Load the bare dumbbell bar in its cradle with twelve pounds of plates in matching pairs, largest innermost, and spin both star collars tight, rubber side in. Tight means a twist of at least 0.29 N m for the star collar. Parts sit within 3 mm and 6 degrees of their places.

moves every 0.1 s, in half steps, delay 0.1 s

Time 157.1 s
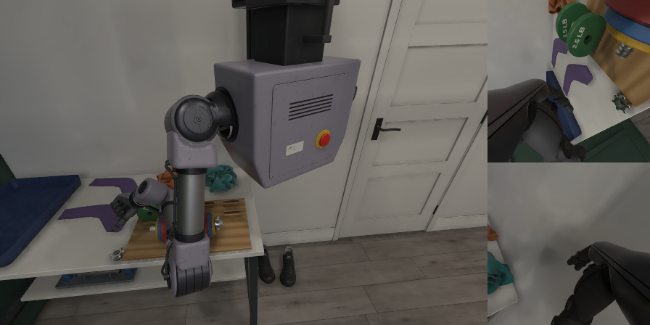C530 R526589535494597522441479578096t515488623i526605624m505606625r484606622l460602603e567616472 L379650403433561458541484410037t515489624i524419626m505457574r489460566l473462560e463622334

L485560503525494477500
L485564503525494477500
L484562504526494478500
L485560503526494478500
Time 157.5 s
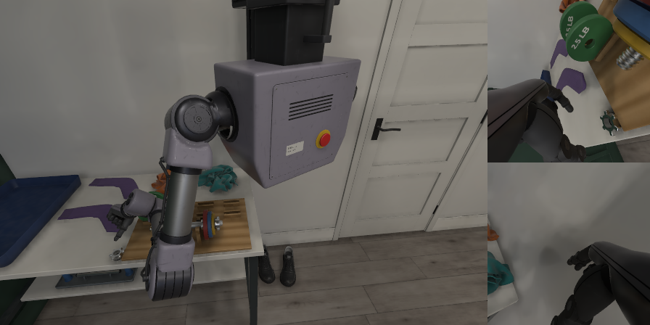C530 R526589535494597522441479578096t515488623i526605624m505606625r484606622l460602603e567616472 L376664405447579469544495410037t515489624i524419626m505457574r489460566l473462560e454619330

L486558501523496481500
L487548499518496485500
L489536498511498490500
L492524498
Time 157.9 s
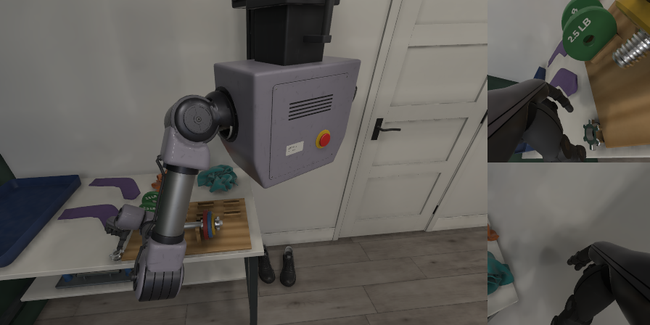C530 R526589535494597522441479578096t515488623i526605624m505606625r484606622l460602603e567616472 L373677406460590482548503412037t515489624i524419626m505457574r489460566l473462560e449617329

L494514499
hold
L500500500
hold
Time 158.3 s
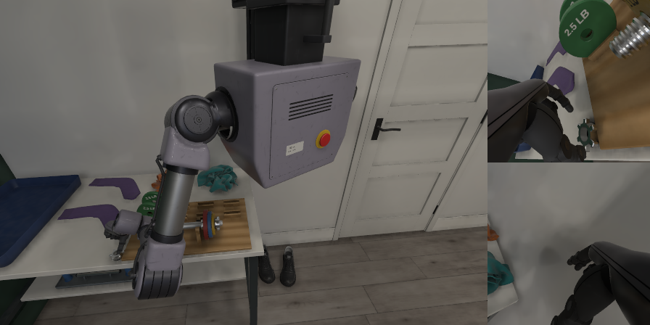C530 R526589535494597522441479578096t515488623i526605624m505606625r484606622l460602603e567616472 L372680406461591483548504412037t515489624i524419626m505457574r489460566l473462560e449617330

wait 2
L495514497
L487530495500502500500
L484534495
L485530494
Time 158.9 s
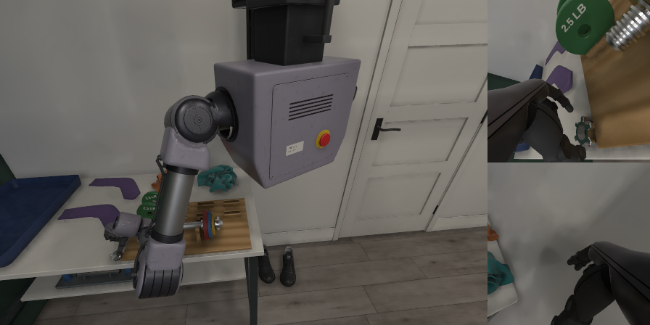C530 R526589535494597522441479578096t515488623i526605624m505606625r484606622l460602603e567616472 L371684405461591483547504412037t515489624i524419626m505457574r489460566l473462560e448618331

L488528493
L490522494t500499500i500502500
L494514499t500496500i500505500
hold
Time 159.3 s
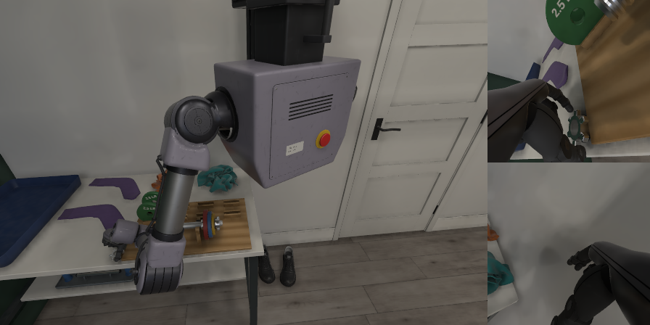C530 R526589535494597522441479578096t515488623i526605624m505606625r484606622l460602603e567616472 L368689404461591483547504412037t515489624i524419626m505457574r489460566l473462560e448619334

L500504500t500496500i500505500
Lt500497500i500505500
L500502500t500497500i500505500
L500502500t500496500i500505500
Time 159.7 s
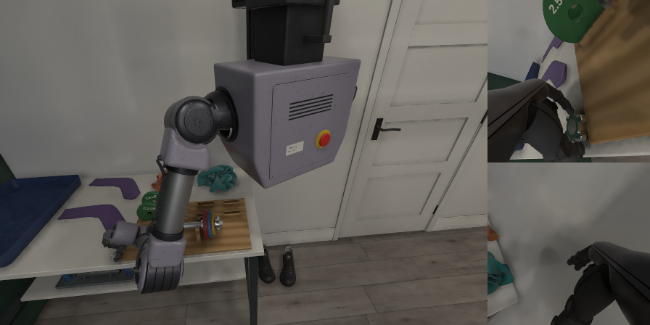C530 R526589535494597522441479578096t515488623i526605624m505606625r484606622l460602603e567616472 L367691404461591483547504412030t515485624i523424626m505457574r489460566l473462560e448619334

Lt500496500i500505500
L498502499t500494499i499506499
Lt502480496i499519494m500500498r500500498l500500498
L501502498t503468490i497531487m500500497r500500497
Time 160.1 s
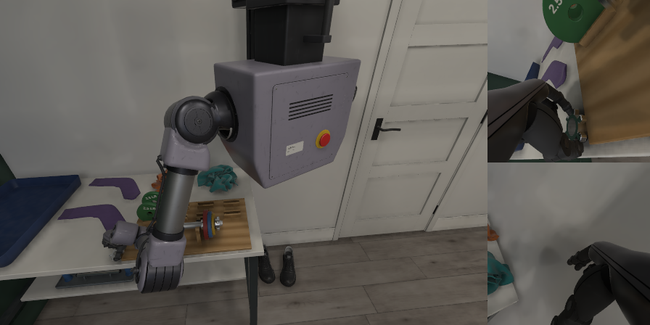C530 R526589535494597522441479578096t515488623i526605624m505606625r484606622l460602603e567616472 L367691404461591484547504412024t515481624i523429626m505457574r489460566l473462560e448619334

Lt504465488i497534485m500500497l500500497
Lt504471491i498529489m500500497r500500497
L500498500t505477494i498524492m500500497r500500497l500500498
L504480500t506474493i498528490m500500497l500500498
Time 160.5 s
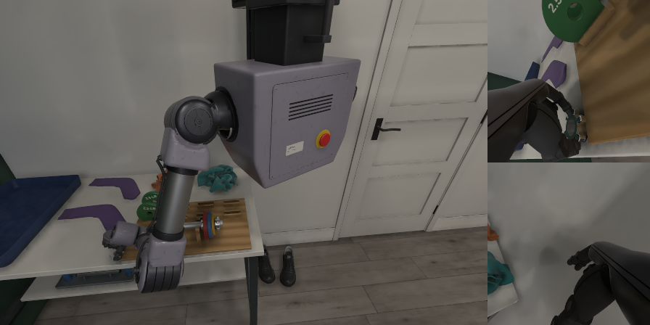C530 R526589535494597522441479578096t515488623i526605624m505606625r484606622l460602603e567616472 L367691404461591484547504412019t512478624i522431625m505457570r489460562l473462557e448619334

L508462502501500498500t505481496i498521494m500500497r500500497l500500498
L506456506500498488500t505485497i499517495m500500497l500500498
L505460507498496476500m500500497r500499497l500499498
L504464509498496468500t504480495i498521493m500500497l500499498
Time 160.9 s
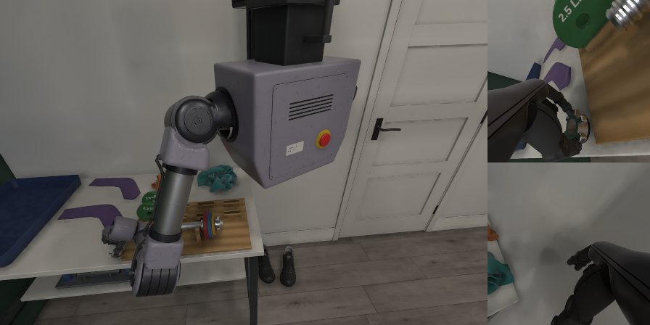C530 R527589535494597522441479578096t515488623i526605624m505606625r484606622l460602603e567616472 L369685404465592483548502412021t513479624i522431625m505457566r489459559l473462554e446617331

L505468507498496464500t504475493i498524491m500499498r500499498l500499498
L505472507497496461500t504472492i498527490r500499499
L504472509497496461500t505468490i498531487m500499499r500499499l500499499
L504476509497496461500t506465488i497534485m500499499
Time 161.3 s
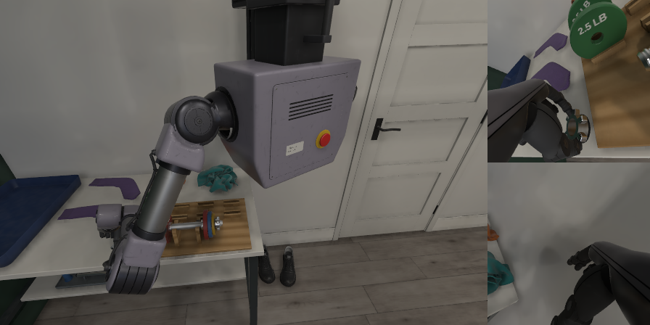C530 R526589535494597522441479578096t515488623i526605624m505606625r484606622l460602603e567616472 L371679405489598481549489414021t514479624i522431625m505456563r488458556l473461552e435612330

L506480510497496461500t506464487i497535484l500499499
L507484511497494461500t507464487r500499500
L510488511497494461500
L512492512499496462500
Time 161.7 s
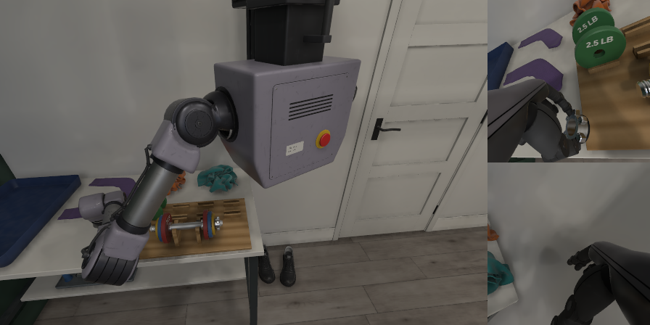C530 R526589535494597522441479578096t515488623i526605624m505606625r484606622l460602603e567616472 L374674407518596480547473416020t512478624i522431625m505455563r488457556l472460551e424607333

L513496514498496464500
L514498515496494463500
L519500516496494463500
L519502516497494461500
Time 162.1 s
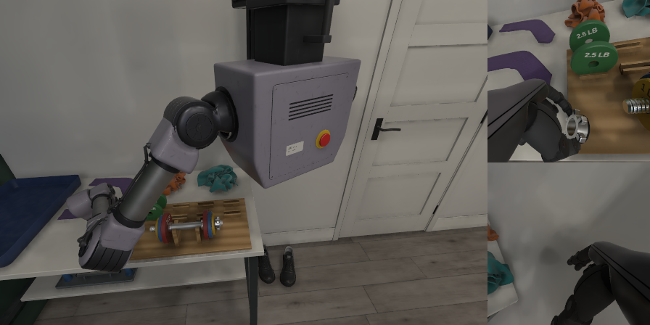C530 R526589535494597522441479578096t515488623i526605624m505606625r484606622l460602603e567616472 L377673410541589479541462417020t512478624i522431625m505455563r488457556l472460551e419607340

L517502515498496464500t509464487
L519502516498496464500
L519504516498496464500
L517504515496494463500
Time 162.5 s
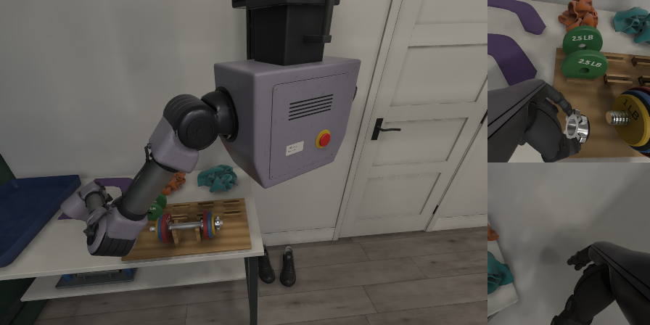C530 R526589535494597522441479578096t515488623i526605624m505606625r484606622l460602603e567616472 L382673413565573480531450419020t512478624i522431625m505455563r488457556l472460551e416608351

L517504515496494463500
L518506513499496467500
L517506510499498474500
L519508507497498485500
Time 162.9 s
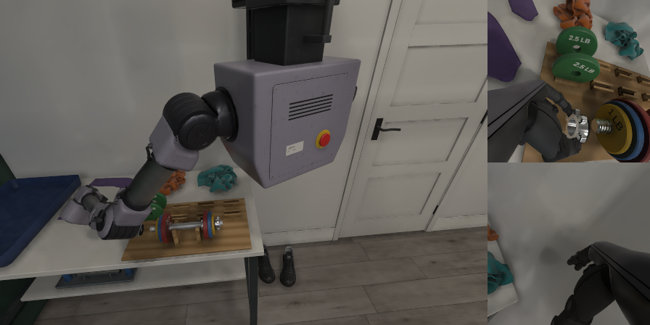C530 R526589535494597522441479578096t515488623i526605624m505606625r484606622l460602603e567616472 L387674417585549482518441421020t513478624i522431625m505455563r488457556l472460551e414609364

L520512505
L516510500t509464487
hold
hold
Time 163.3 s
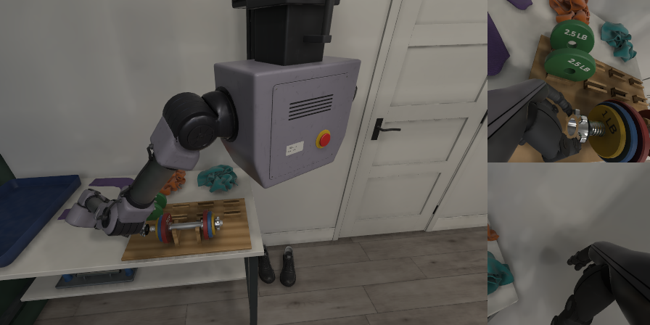C530 R527589535494597522441479578096t515488623i526605624m505606625r484606622l460602603e567616472 L392676418589543483514439422020t513478624i522431625m505455563r488457556l472460551e415610367

hold
L504500500500496496500
L512502500501492491500
L513502498501492494500
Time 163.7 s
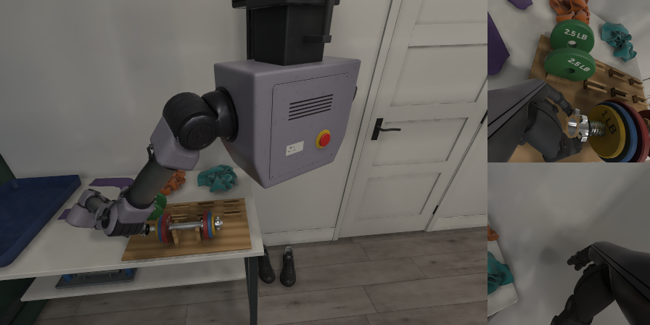C530 R526589535494597522441479578096t515488623i526605624m505606625r484606622l460602603e567616472 L392675418589542484514439422021t514478624i522431625m505455563r488457556l472460551e415610367

L512502500500494496500
L513500501
L512500503503500499500
L507500500518500501500
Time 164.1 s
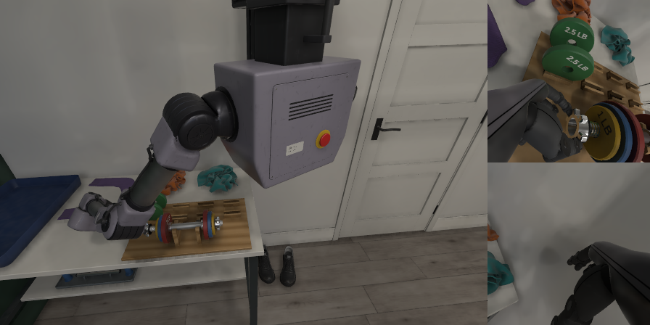C530 R526589535494597522441479578096t515488623i526605624m505606625r484606622l460602603e567616472 L395676418592538488516439423021t514478624i522431625m505455563r488457556l472460551e416611364

L501498498531500502500
L502498497537500503500
L501498498540500503500
L499500497540500503500
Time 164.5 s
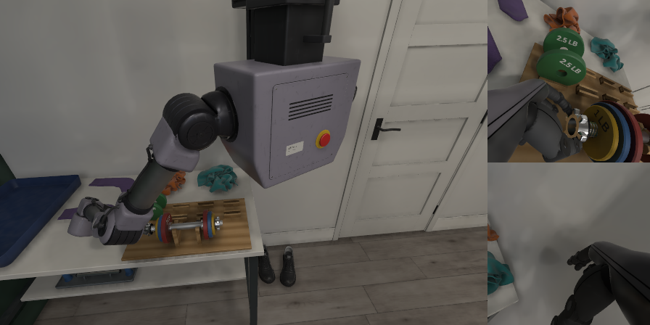C530 R526589535494597522441479578096t515488623i526605624m505606625r484606622l460602603e567616472 L396676418591542495516455412020t514478624i522431625m505455563r488457556l472460551e416610359

L495500497537500503500
L495498497524498502500
hold
hold
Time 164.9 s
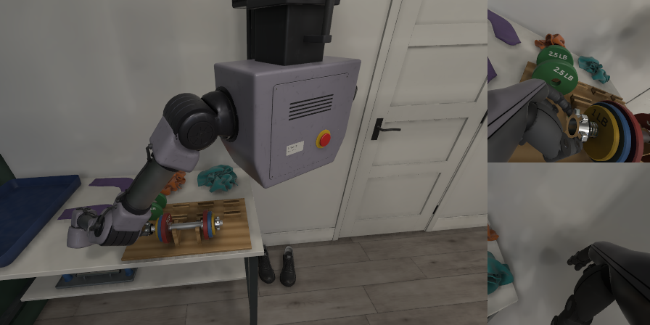C530 R527589535494597522441479578096t515488623i526605624m505606625r484606622l460602603e567616472 L396676419590544506517479404021t515478624i522431625m505455563r488457556l472460551e415609358

hold
L499498497t503481496i498519494
L502498497t500499500i500501500
L501496494t500501500i500499500
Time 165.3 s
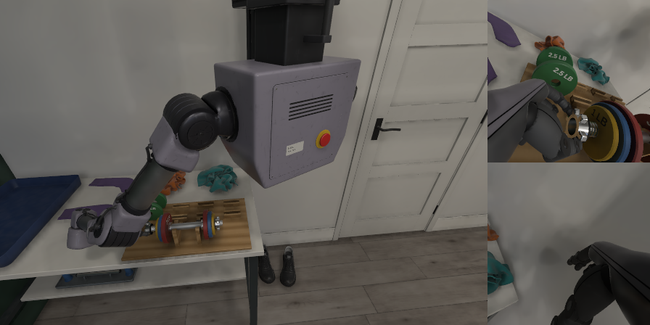C530 R526589535494597522441479578096t515488623i526605624m505606625r484606622l460602603e567616472 L396676419590544507517480404021t514478624i522431625m505455563r488457556l472460551e416609357

L502496492498500496500t501500500i500501500
L503494490490496489500t501500500
L503492490482492483500t501503500i500502499
L503490490480488479500t501507500i500499499m500501502r500501501l500501501
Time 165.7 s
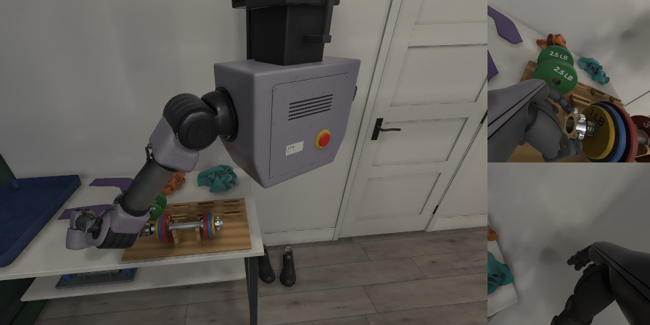C530 R526589535494597522441479578096t515488623i526605624m505606625r484606622l460602603e567616472 L396674417591540507519474405025t514479624i523424626m505455563r488457556l472460551e416609356

L505488491478488478500t502505500i500502499m500501504r500502504l500501503
L503488490478488478500t501505500i500500499m500501507r500501505l500501504
L502488492478488478500i500500499m500501507r500501505l500501505
L502488492478488478500t499505500i500498499m500500506r500501505l500501505
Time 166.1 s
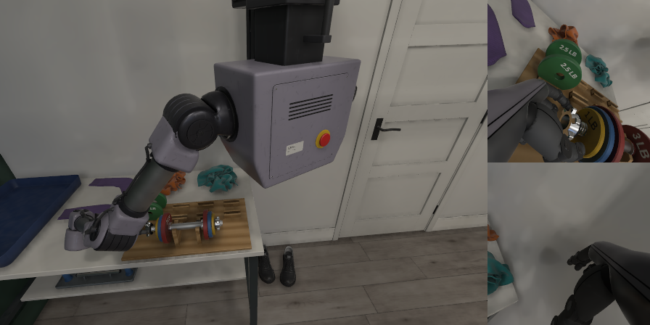C530 R526589535494597522441479578096t515488623i526605624m505606625r484606622l460602603e567616472 L397672416596526511521457413034t515486624i524418626m505456568r488458560l473461554e416609354

L502488492479488476500t500503500m500500504r500501504l500501504
L501488494479488476500t500505500i500498500m500500503r500501503
L501486494480490479500t500507500i500496500r500501502
L501484494488494488500t500509500i501493501l500500501
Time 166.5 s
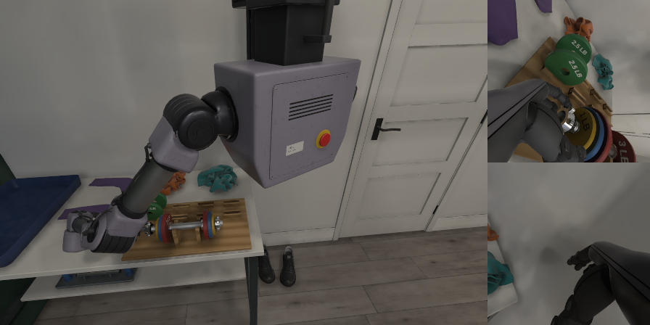C530 R526589535494597522441479578096t515488623i526605624m505606625r484606622l460602603e567616472 L398669415598512516520441421040t515490624i524413625m505457573r489459565l473462559e415608352

L501482491
L501480482i500498501
L503482474
L503490463i500504500
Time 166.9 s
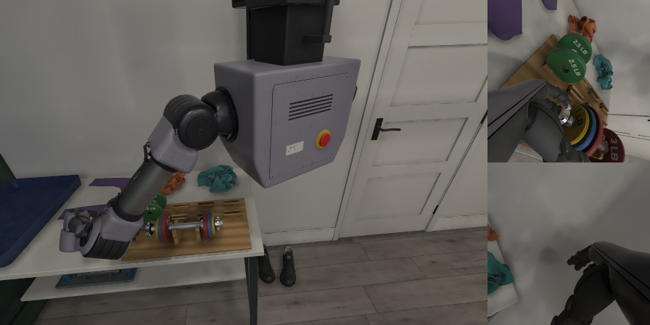C530 R526589535494597522441479578096t515488623i526605624m505606625r484606622l460602603e567616472 L398665413598508518519436425054t515498624i525403625m505457574r489460566l473462559e415606346

L506500455i499506500
L506518455498500499500
L505536459i500504501
L506546478
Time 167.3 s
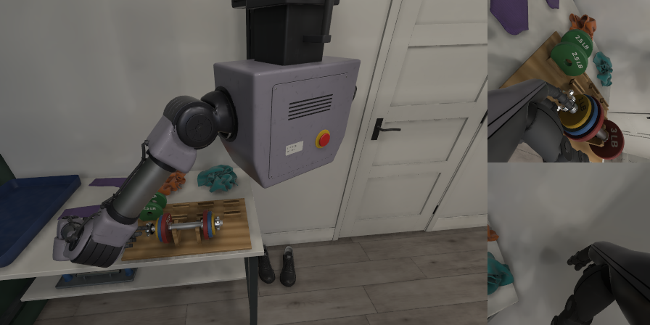C530 R526589535494597522441479578096t515488623i526605624m505606625r484606622l460602603e567616472 L399666404598508518519437425051t515499624i525409625m505457574r489460566l473462559e415603340

L503548499
L502544517i500498500
L500536532
L500518544i500495499
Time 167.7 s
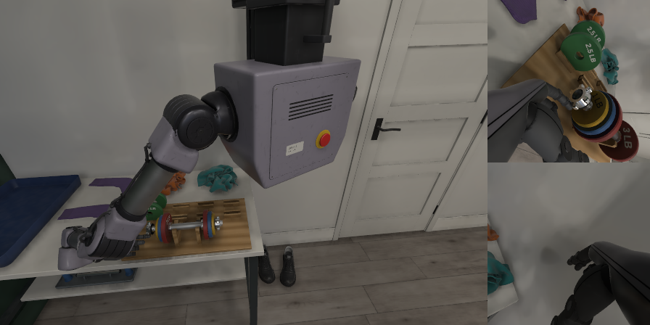C530 R526589535494597522441479578096t515488623i526605624m505606625r484606622l460602603e567616472 L400674403598507518519436425050t515499624i524412626m505457574r489460566l473462559e416608349

L499502550
L499482546i501494499
L498468538
L498458520
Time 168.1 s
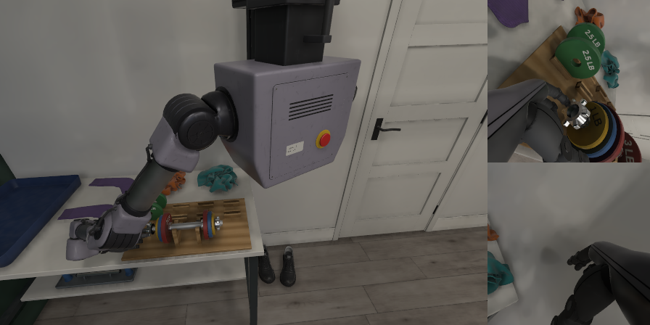C530 R526589535494597522441479578096t515488623i526605624m505606625r484606622l460602603e567616472 L400674413598508518519436425052t515499624i525407626m505457574r489460566l473462559e416610356

L501454503
L502456485
L504466470i500502500
L504480458
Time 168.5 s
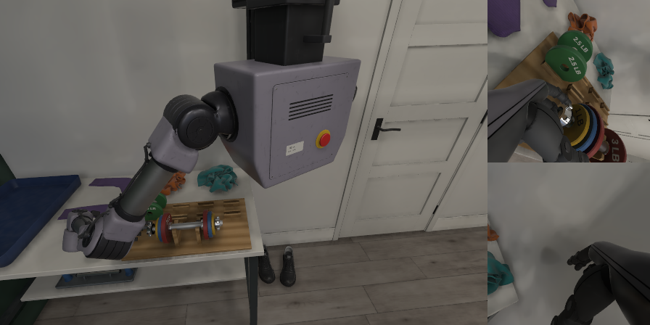C530 R526589535494597522441479578096t515488623i526605624m505606625r484606622l460602603e567616472 L400665413598508518519436425054t515499624i525403625m505457574r489460566l473462559e416607347

L505498452i500505501
L505518452i499506501
L506538457
L506548478
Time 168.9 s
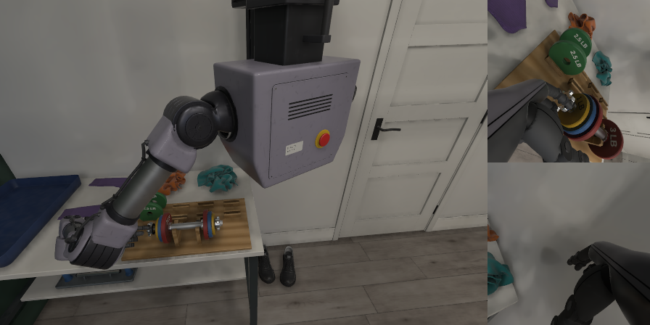C530 R526589535493597522441479578096t515488623i526605624m505606625r484606622l460602603e567616472 L401665404598508518519437425051t515499624i525409626m505457574r489460566l473462559e415603339

L501548498
L502542517
L501534531i500497500
L501518542i500496500
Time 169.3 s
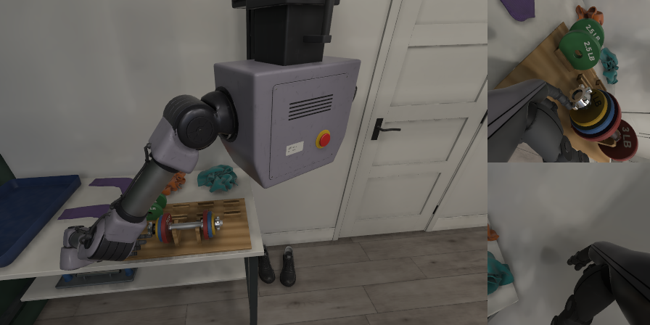C530 R526589535494597522441479578096t515488623i526605624m505606625r484606622l460602603e567616472 L401675404598507518519436425050t515499624i524412626m505457574r489460566l473462559e417608347

L499502550i501494499
L499484546
L497468537i500496499
L498458520
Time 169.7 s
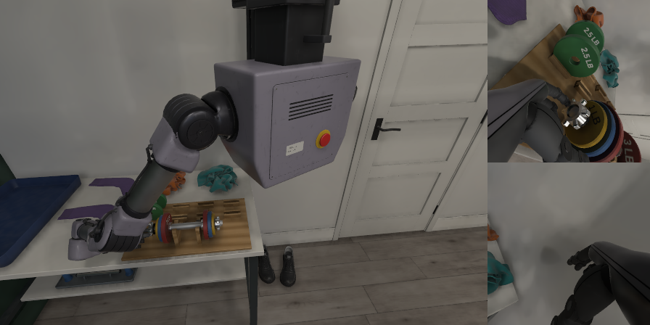C530 R526589535494597522441479578096t515488623i526605624m505606625r484606622l460602603e567616472 L401674414598508518519436425052t515499624i525408625m505457574r489460566l473462559e417610354

L501454503
L503456483
L504466470i500502501
L504480458i500504501
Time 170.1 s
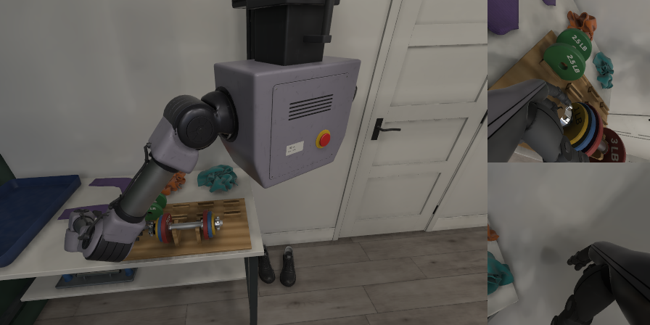C530 R526589535494597522441479578096t515488623i526605624m505606625r484606622l460602603e567616472 L401665413598508518519436425054t515499624i525403625m505457574r489460566l473462559e417607346

L504498454i499506501
L505518452i499507501
L507538456i500505501
L507548476
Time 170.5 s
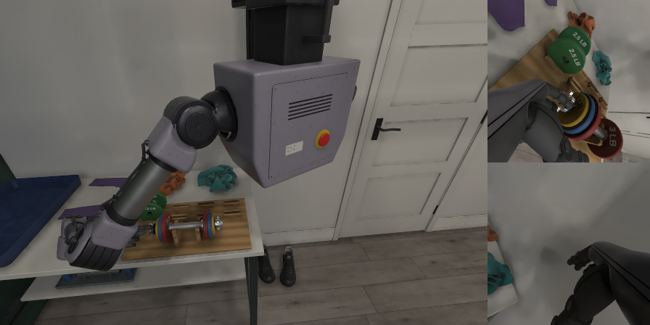C530 R526589535493597522441479578096t515488623i526605624m505606625r484606622l460602603e567616472 L402665404598508518519437425051t515499624i524409626m505457574r489460566l473462559e416603338

L502548497
L499542518i500498500
L501534531i500496499
L500520544
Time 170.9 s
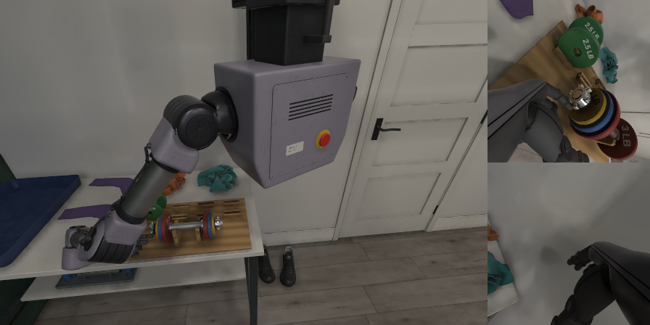C530 R526589535494597522441479578096t515488623i526605624m505606625r484606622l460602603e567616472 L403675404598507518519436425049t515499624i524413627m505457574r489460566l473462559e418608345

L500502548i501494499
L498482547i501493499
L498468538
L499458522
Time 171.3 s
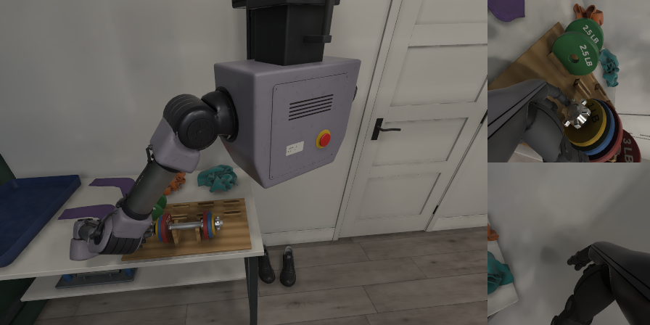C530 R526589535494597522441479578096t515488623i526605624m505606625r484606622l460602603e567616472 L402674414598508518519436425052t515499624i525407625m505457574r489460566l473462559e418610353

L501454503
L501456482
L502464469i500502501
L504480458i500504501
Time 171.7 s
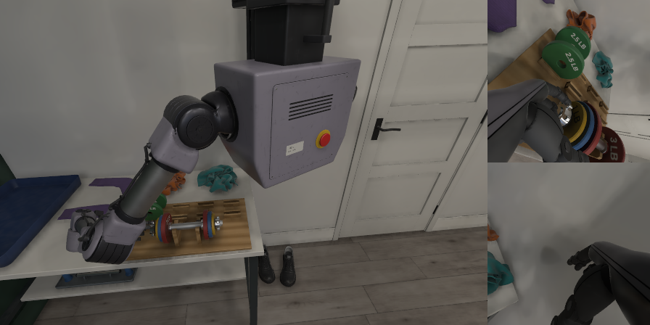C530 R526589535494597522441479578096t515488623i526605624m505606625r484606622l460602603e567616472 L403665413598508518519436425054t515499624i525403625m505457574r489460566l473462559e417607344

L505498452i499506501
L507518453i499507501
L506538457i500505501
L505548475
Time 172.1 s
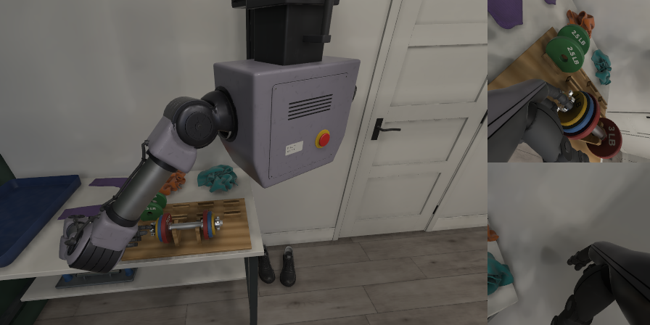C530 R526589535493597522441479578096t515488623i526605624m505606625r484606622l460602603e567616472 L404665404598508518519437425051t515499624i524410626m505457574r489460566l473462559e417603336

L502548497
L500544516i500498499
L501534531i500496499
L500518544i501495499
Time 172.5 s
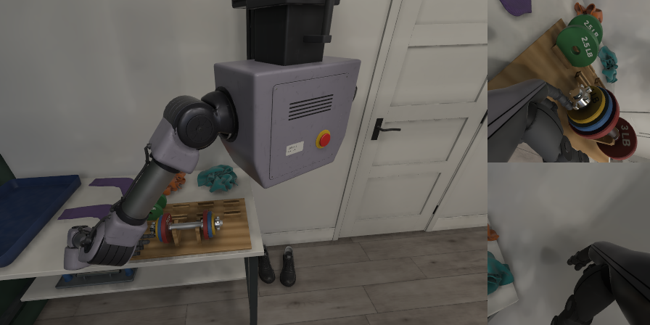C530 R526589535494597522441479578096t515488623i526605624m505606625r484606622l460602603e567616472 L404675405598507518519436425049t515499624i524413626m505457574r489460566l473462559e419608344

L500502548i501493499
L499484546i501493499
L498472538
L499478522i500497500
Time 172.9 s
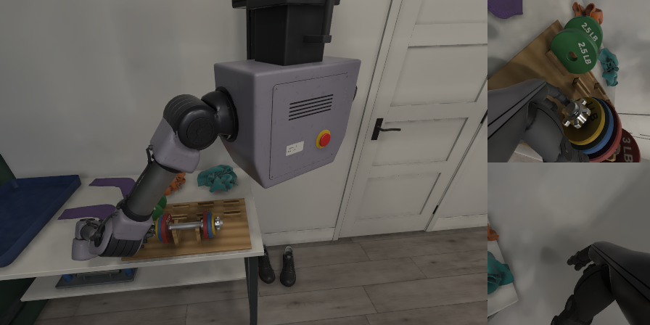C530 R526589535494597522441479578096t515488623i526605624m505606625r484606622l460602603e567616472 L404674414598508518519436425052t515499624i525407625m505457574r489460566l473462559e419611351

hold
hold
Li500502500
L500496500i500503501
L500480500
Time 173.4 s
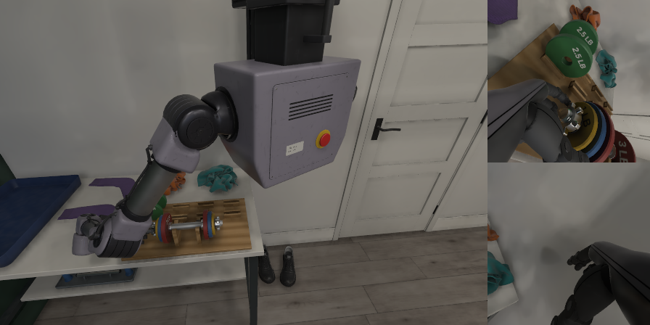C530 R526589535494597522441479578096t515488623i526605624m505606625r484606622l460602603e567616472 L404673415598508518519436425054t515499624i525404625m505457574r489460566l473462559e419610350

L500462496i500503501
L501458482i500504500
L504466470i500505500
L505482459i500505500
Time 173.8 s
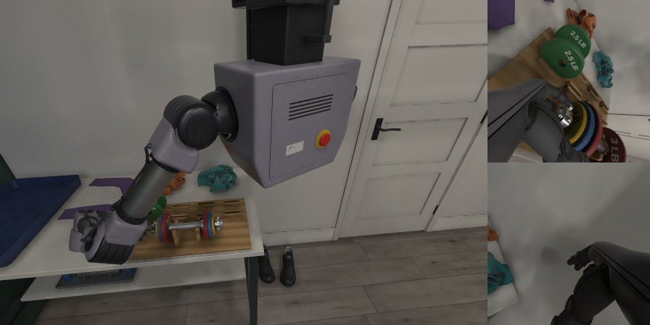C530 R526589535494597522441479578096t515488623i526605624m505606625r484606622l460602603e567616472 L404666414598508518519436425053t515499624i525405626m505457574r489460566l473462559e418607343

L505498452i499506501
L504518454
L505534459
L505534475
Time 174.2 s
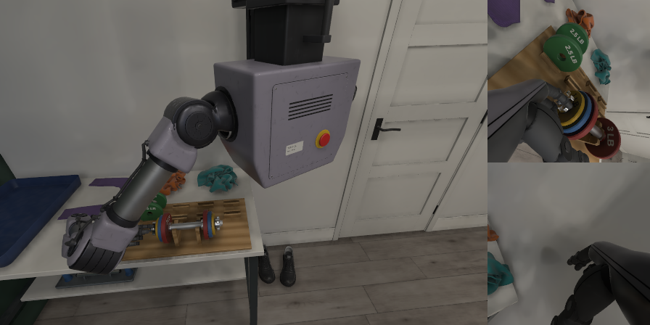C530 R526589535493597522441479578096t515488623i526605624m505606625r484606622l460602603e567616472 L405664407598508518519437425051t515499624i524410626m505457574r489460566l473462559e417603335

L502526489
L495512497i500497500
L489502498t500498500i500498499
L469500501501502503500t500494500i500500499
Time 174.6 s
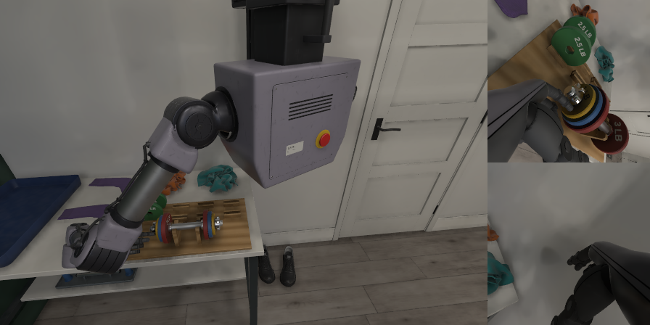C530 R526589535494597522441479578096t515488623i526605624m505606625r484606622l460602603e567616472 L405670402598507518519437425048t515499624i524415626m505457574r489460566l473462559e418605337

L455502506503504506500i500501499
L466502522508510514500t500495500i500505500
L486506531512516523500t500496500
L498510536516516528500t500496500
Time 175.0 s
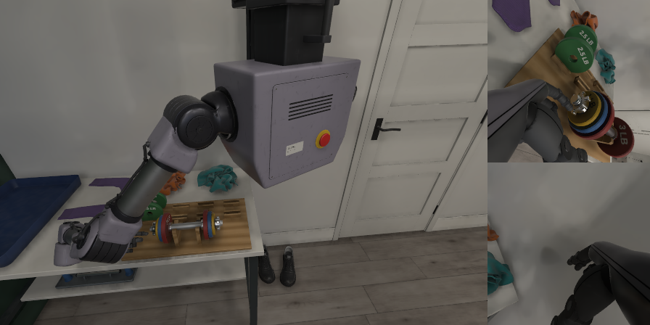C530 R526589535494597522441479578096t515488623i526605624m505606625r484606622l460602603e567616472 L398670404598512515519440422042t515493624i524416625m505457574r489460566l473462559e415606345

L498508536517516526500t500496500i500504500
L497508537517518526500t501486499i499515498m500500498r500499498l500500498
L497508537516518528500t500499500i500499500m500500501r500500501l500501500
L499508534515516525500m500500501r500500501
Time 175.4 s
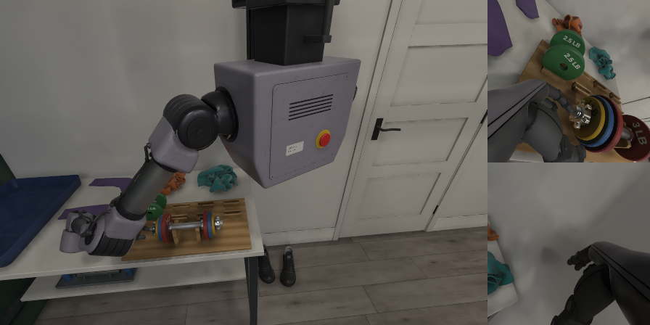C530 R526589535494597522441479578096t515488623i526605624m505606625r484606622l460602603e567616472 L397673411595531505519454413032t515486624i523424625m505457574r489460565l473462559e416608350

L500508528513514521500m500500501l500500501
L500506523511510518500
L500504516507506511500
L500502507503504506500
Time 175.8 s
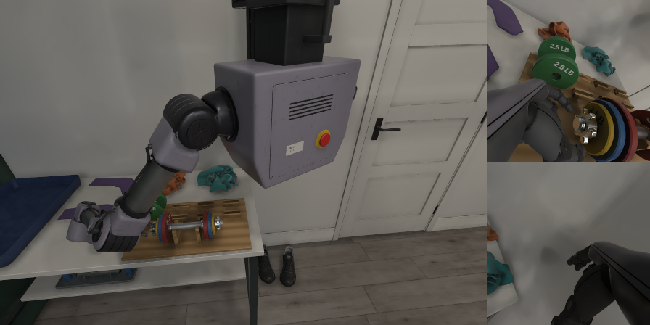C530 R526589535494597522441479578096t515488623i526605624m505606625r484606622l460602603e567616472 L397675417589545499517465408036t515488624i524419626m505457574r489460566l473463559e417610354

hold
hold
hold
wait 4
L503500502498502508500t500497500i500503500
